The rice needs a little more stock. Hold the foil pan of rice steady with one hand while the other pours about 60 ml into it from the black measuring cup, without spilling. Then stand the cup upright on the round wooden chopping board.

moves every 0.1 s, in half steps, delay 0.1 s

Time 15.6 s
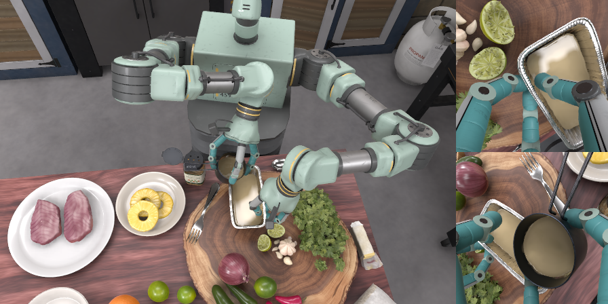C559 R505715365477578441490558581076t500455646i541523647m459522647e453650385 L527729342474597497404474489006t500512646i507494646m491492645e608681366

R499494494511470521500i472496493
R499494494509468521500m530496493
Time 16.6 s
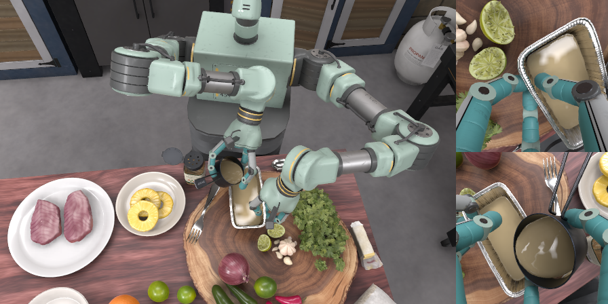C559 R506714361477578442443538573076t500455646i541523647m459523647e454647388 L527729342474597497404474489006t500512646i507494646m491492645e608681366

R502496498502482514500i468496491m533495491
R502496498502482514500m534495491
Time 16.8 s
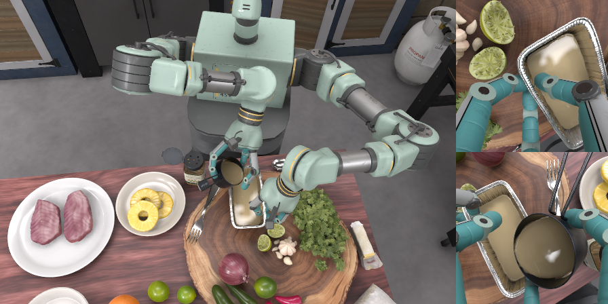C559 R507714361477578441438535570076t500455646i541523647m459523647e454646388 L527729342474597497404474489006t500512646i507494646m491492645e608681366

R502498500502482516500i467496491
R502498500500482516500
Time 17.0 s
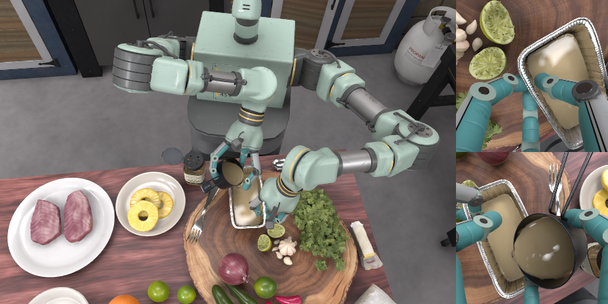C559 R507714360477577440433532567076t500455646i541523647m459523647e455646389 L527729342474597497404474489006t500512646i507494646m491492645e608681366

R504500499500480518500m535495490
R506500499499480518500i466496491
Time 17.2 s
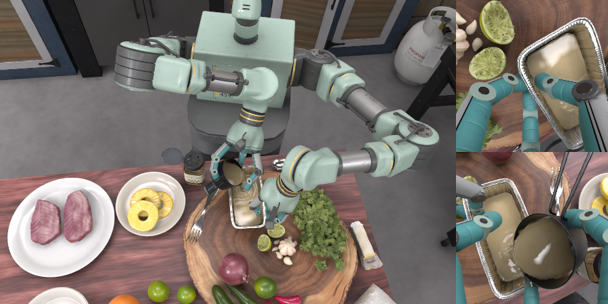C559 R507714360477576439427528563076t500455646i541523647m459523647e456645389 L527729342474597497404474489006t500512646i507494646m491492645e608681366

R506500501499480520500m536495490
R504500501497478523500i466495491
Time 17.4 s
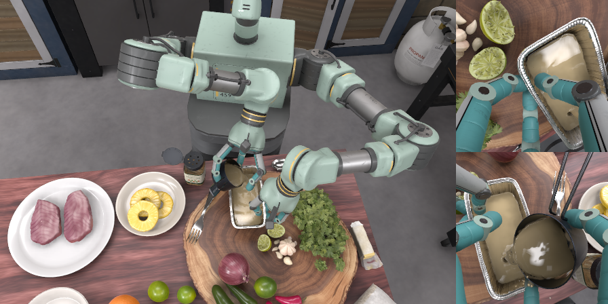C559 R508715360476574437421523557076t500455646i541523647m459523647e457644390 L527729342474597497404474489006t500512646i507494646m491492645e608681366

R504500501497478525500i465495490
R506502501497478525500m537494489
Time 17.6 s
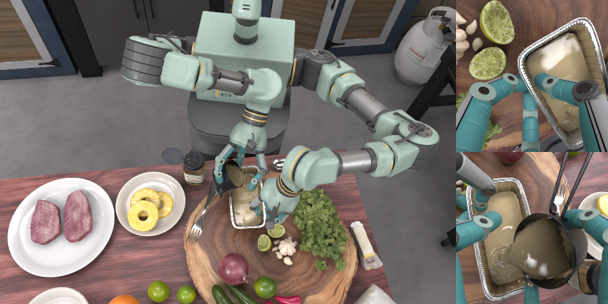C559 R509715359475571434415516550076t500455646i541523647m459523647e461642392 L527729342474597497404474489006t500512646i507494646m491492645e608681366

R508502503496478527500
R508504503494478527500i464495490
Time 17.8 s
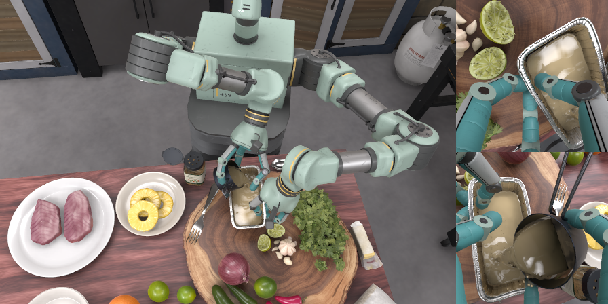C559 R509715359474569433411511545076t500455646i541523647m459523647e462642392 L527729342474597497404474489006t500512646i507494646m491492645e608681366

R505502503495486519500m538494489
R501498504497494508500
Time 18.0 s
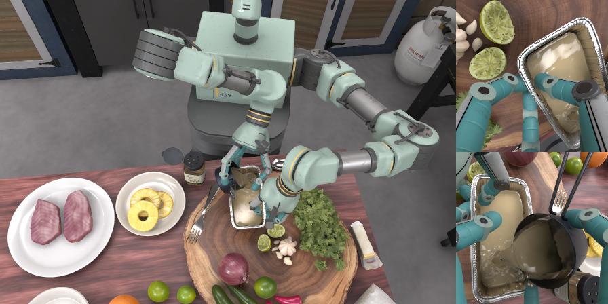C559 R511716359473565429408503538076t500455646i541523647m459523647e468640394 L527729342474597497404474489006t500512646i507494646m491492645e608681366

Ri463495489
Rm539494488
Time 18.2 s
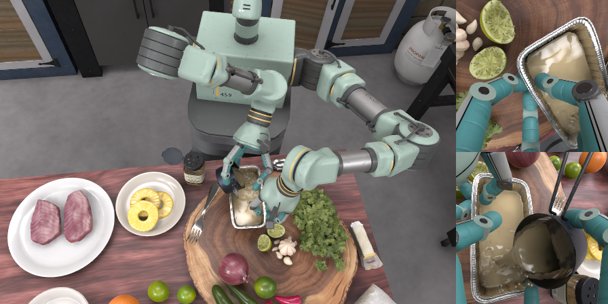C559 R511716359472564429407502538076t500455646i541523647m459523647e468640394 L527729342474597497404474489006t500512646i507494646m491492645e608681366

hold
Ri462495489
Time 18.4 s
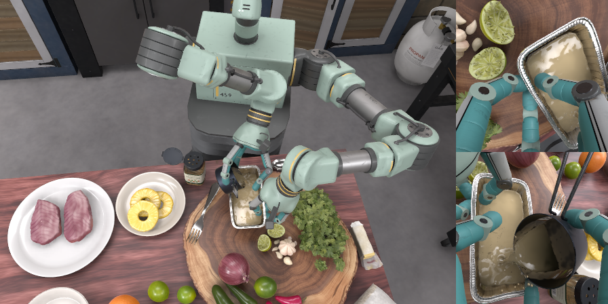C559 R510716359472564429407502538076t500455646i541523646m459523647e468640394 L527729342474597497404474489006t500512646i507494646m491492645e608681366

Rm540494488
Rm540494487
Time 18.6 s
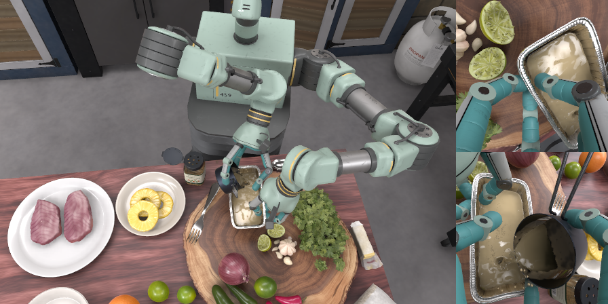C559 R510716359472564429407502538076t500455646i541523647m459523647e468640394 L527729342474597497404474489006t500512646i507494646m491492645e608681366

R497498505i461495488
Rm541494487
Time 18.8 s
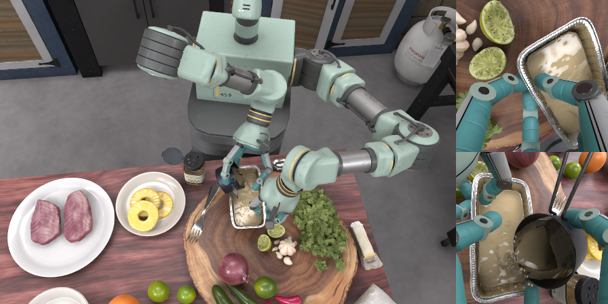C559 R510716359472564429407502538076t500455646i541523647m459523647e468640394 L527729342474597497404474489006t500512646i507494646m491492645e608681366

hold
Ri460494488
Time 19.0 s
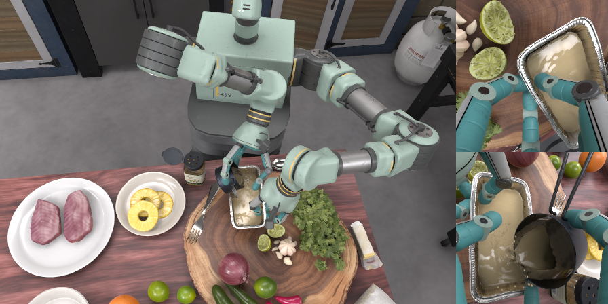C559 R510716359472564429407502538076t500455646i541523646m459523647e468640394 L527729342474597497404474489006t500512646i507494646m491492645e608681366

Rm542493486
hold
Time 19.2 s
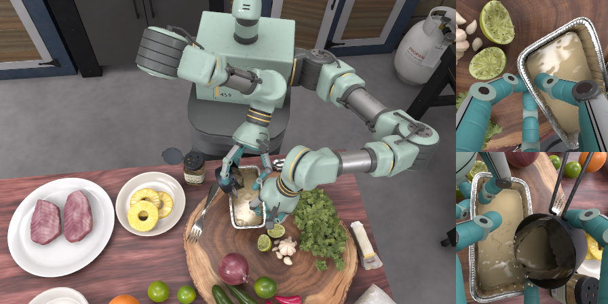C559 R510716359472564429407502538076t500455646i541523647m459523647e468640394 L527729342474597497404474489006t500512646i507494646m491492645e608681366

Ri459494487
Rm543493486
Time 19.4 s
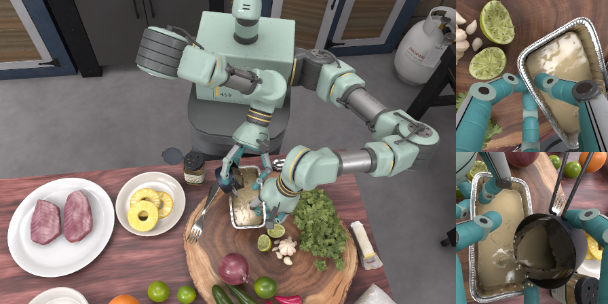C559 R510716359472564429407502538076t500455646i541523647m459523647e468640394 L527729342474597497404474489006t500512646i507494646m491492645e608681366

hold
R498496502500502498500
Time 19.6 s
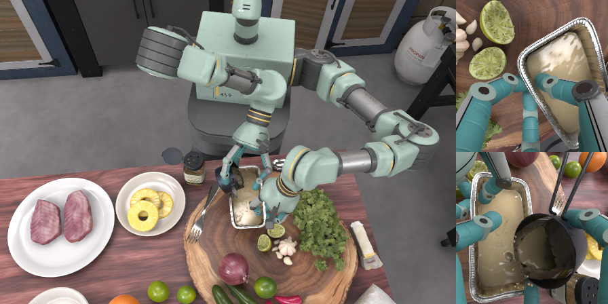C559 R510716359472564429407502538076t500455646i541523646m459523647e468640394 L527729342474597497404474489006t500512646i507494646m491492645e608681366

R496494503503506492500i458494486
R492492503504512483500m544493485
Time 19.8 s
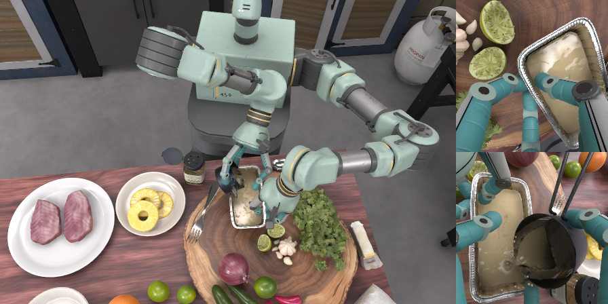C559 R510716359472565429408503538076t500455646i541523646m459523647e468640394 L527729342474597497404474489006t500512646i507494646m491492645e608681366

R488492502505518475500
R488490504504524471500i457493486
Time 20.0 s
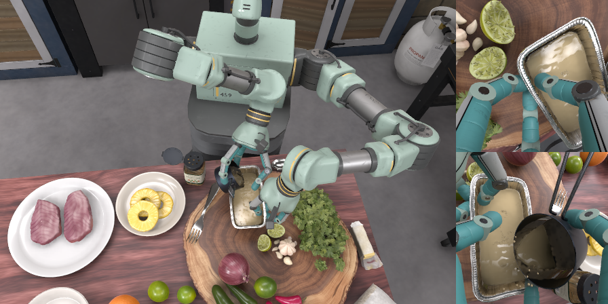C559 R509715359474568432411509544076t500455646i541523646m459523647e464641393 L527729342474597497404474489006t500512646i507494646m491492645e608681366

R488490504504526469500
R489492506504528471500
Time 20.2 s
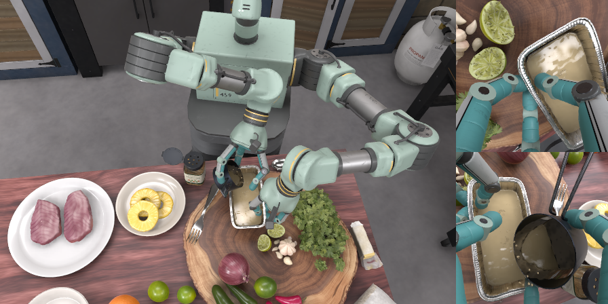C559 R509715359475571434415515550076t500455646i541523647m459523647e462642392 L527729342474597497404474489006t500512646i507494646m491492645e608681366

R489492508502530471500m544494485
R489494508500530472500
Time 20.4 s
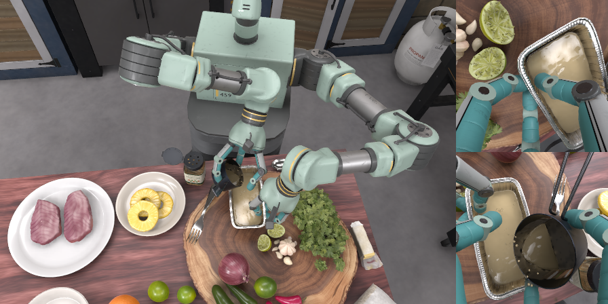C559 R508715360476575438423524559076t500455646i541523647m459523647e457644390 L527729342474597497404474489006t500512646i507494646m491492645e608681366

R491494507498530472500i456493485
R491496509496530472500
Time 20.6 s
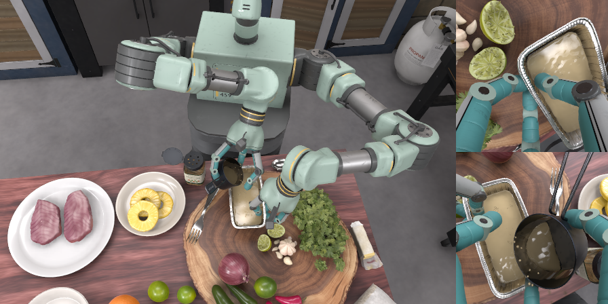C559 R507714360477576440430530565076t500455646i541523647m459523647e456644390 L527729342474597497404474489006t500512646i507494646m491492645e608681366

R491496511496532474500i456494485
R491496511494532475500
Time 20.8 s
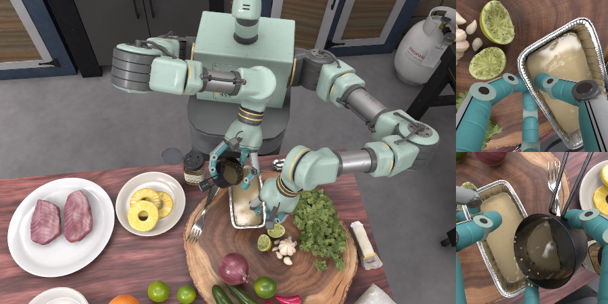C559 R506714361478578441440536571076t500455646i541523646m459523647e454646389 L527729342474597497404474489006t500512646i507494646m491492645e608681366

R493496511494532475500
R495496511492532475500
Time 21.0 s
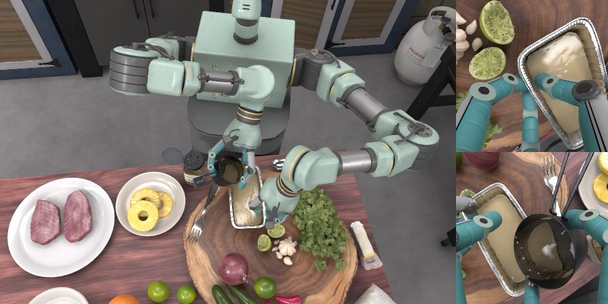C559 R506714362478579442454544577076t500455646i541523646m459523647e452647388 L527729342474597497404474489006t500512646i507494646m491492645e608681366

R496498513491532477500
R496498513491534477500
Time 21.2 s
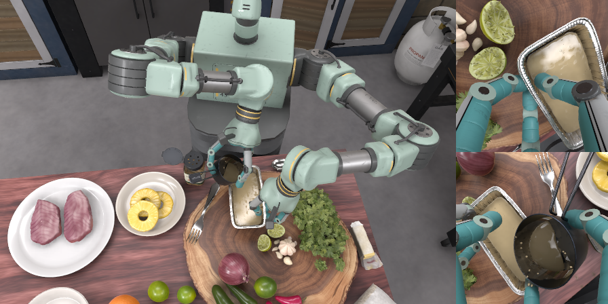C559 R505714363478579443466549580076t500455646i541523646m459523647e452648387 L527729342474597497404474489006t500512646i507494646m491492645e608681366

R496500513489532477500
R498500512487532478500
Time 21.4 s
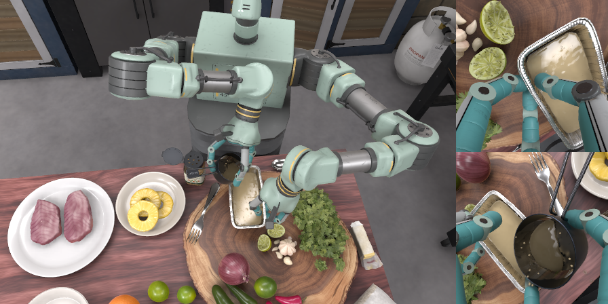C559 R505714364478579443475552581076t500455646i541523646m459523647e452648387 L527729342474597497404474489006t500512646i507494646m491492645e608681366

R498500512485532478500
R500500514485532478500
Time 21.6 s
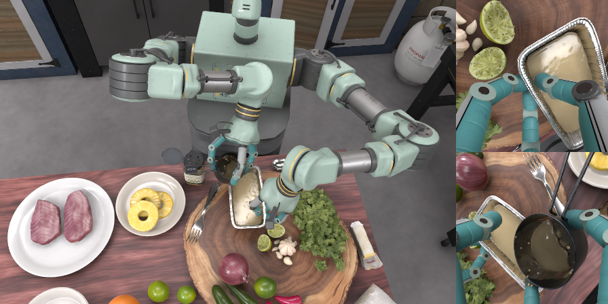C559 R505715364478578441488557581076t500455646i541523646m459523647e452649386 L527729342474597497404474489006t500512646i507494646m491492645e608681366

R500502514485532478500
R502502512483530480500
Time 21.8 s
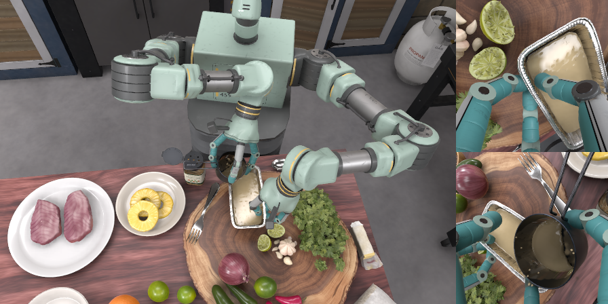C559 R505715365477577440500562579076t500455646i541523646m459523647e453650386 L527729342474597497404474489006t500512646i507494646m491492645e608681366

R500504512479530481500
R501504510479528481500m545494485
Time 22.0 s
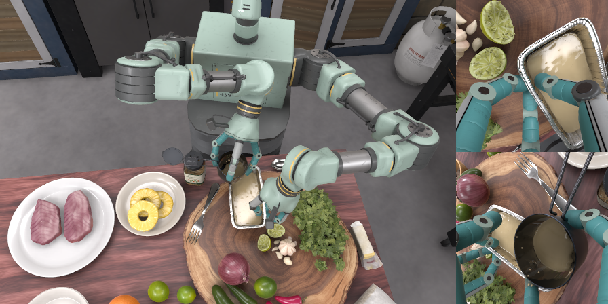C559 R506715366476575438512566574076t500455646i541523646m459523647e455650385 L527729342474597497404474489006t500512646i507494646m491492645e608681366

R501502510481522482500
R501502508486516488500
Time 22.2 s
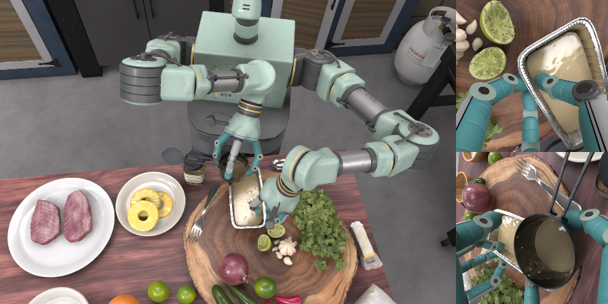C559 R506716367475572435523570568076t500455646i541523646m459523647e457650385 L527729342474597497404474489006t500512646i507494646m491492645e608681366

R499500506491510493500
hold
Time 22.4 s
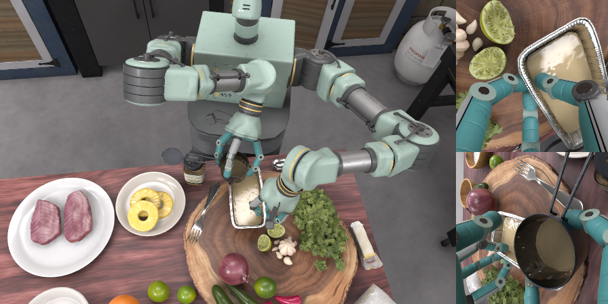C559 R506716367475570433529572564076t500455646i541523646m459524647e459651385 L527729342474597497404474489006t500512646i507494646m491492645e608681366

hold
Ri456494485
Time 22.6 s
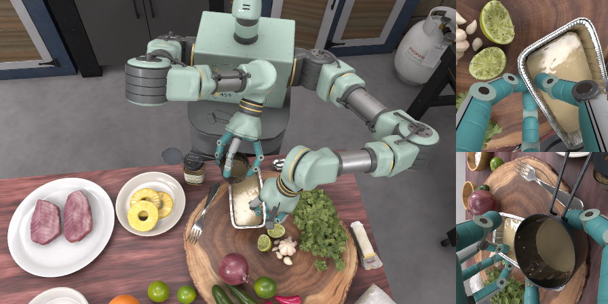C559 R506716367474569433530572563076t500455646i541523646m459524647e460651385 L527729342474597497404474489006t500512646i507494646m491492645e608681366

hold
hold
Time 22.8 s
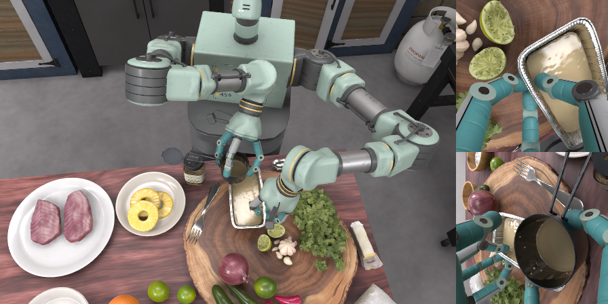C559 R506716367474569433530572563076t500455646i541523646m459524647e460651385 L527729342474597497404474489006t500512646i507494646m491492645e608681366

hold
hold
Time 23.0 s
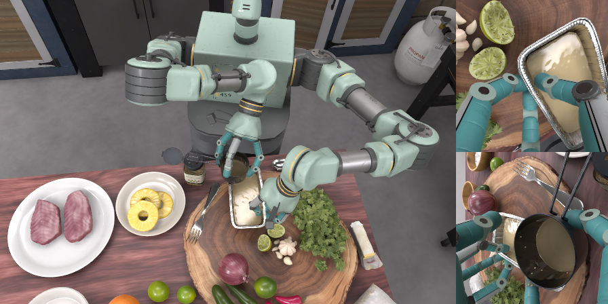C559 R506716367474569433530572563076t500455646i541523646m459524647e460651385 L527729342474597497404474489006t500512646i507494646m491492645e608681366

hold
hold
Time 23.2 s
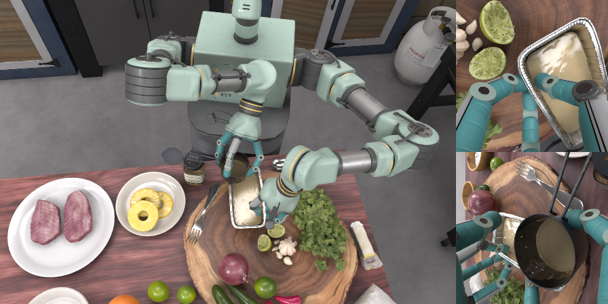C559 R506716367474569433530572563076t500455646i541523646m459524647e460651385 L527729342474597497404474489006t500512646i507494646m491492645e608681366

hold
hold
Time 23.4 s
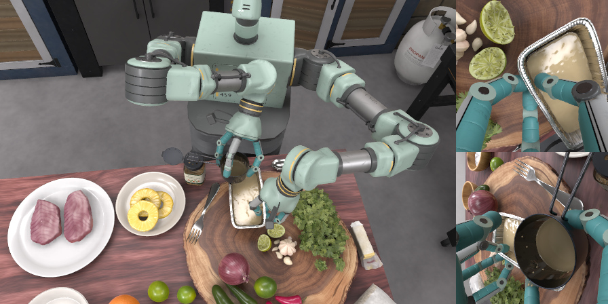C559 R506716367474569433530572563076t500455646i541523646m459524647e460651385 L527729342474597497404474489006t500512646i507494646m491492645e608681366

hold
hold
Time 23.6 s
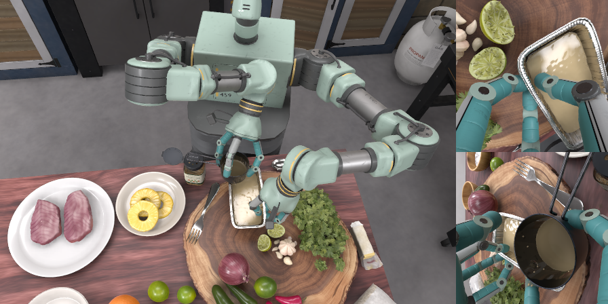C559 R506716367474569433530572563076t500455646i541523646m459524647e460651385 L527729342474597497404474489006t500512646i507494646m491492645e608681366

hold
hold
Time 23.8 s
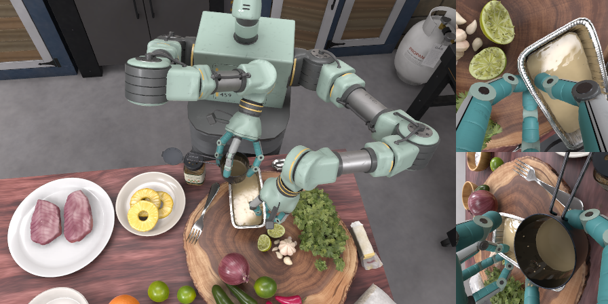C559 R506716367474569433530572563076t500455646i541523646m459524647e460651385 L527729342474597497404474489006t500512646i507494646m491492645e608681366

hold
hold
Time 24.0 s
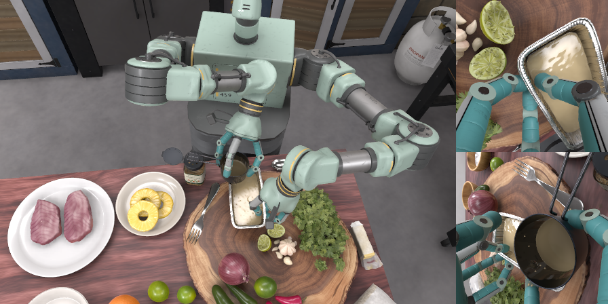C559 R506716367474569433530572563076t500455646i541523646m459524647e460651385 L527729342474597497404474489006t500512646i507494646m491492645e608681366

hold
hold
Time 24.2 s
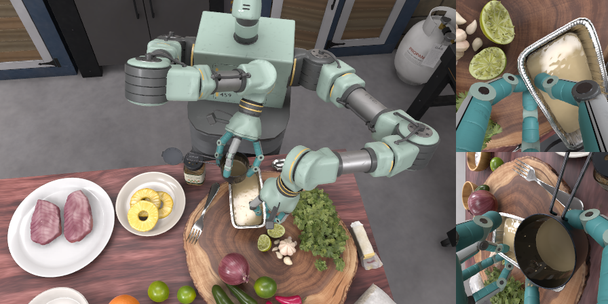C559 R506716367474569433530572563076t500455646i541523646m459524647e460651385 L527729342474597497404474489006t500512646i507494646m491492645e608681366

hold
hold
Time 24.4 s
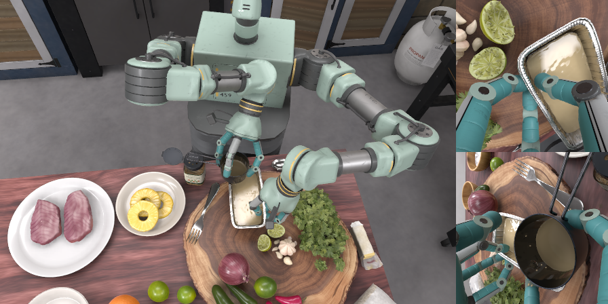C559 R506716367474569433530572563076t500455646i541523646m459524647e460651385 L527729342474597497404474489006t500512646i507494646m491492645e608681366

hold
hold
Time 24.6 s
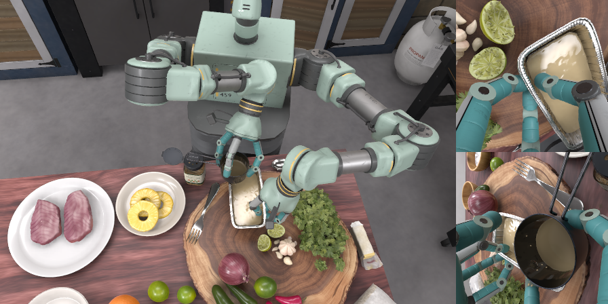C559 R506716367474569433530572563076t500455646i541523646m459524647e460651385 L527729342474597497404474489006t500512646i507494646m491492645e608681366

hold
Ri455495485
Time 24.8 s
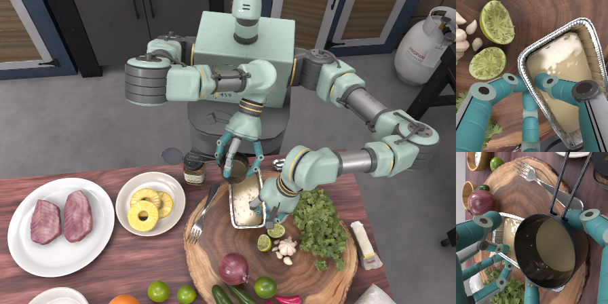C559 R506716367474569433530572563076t500455646i541523646m459524647e460651385 L527729342474597497404474489006t500512646i507494646m491492645e608681366

hold
Rm545494485
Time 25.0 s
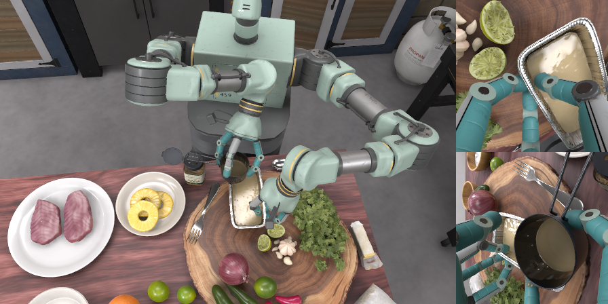C559 R506716367474569433530572563077t500455646i541524647m459524647e460651385 L527729342474597497404474489006t500512646i507494646m491492645e608681366

hold
Ri456493485
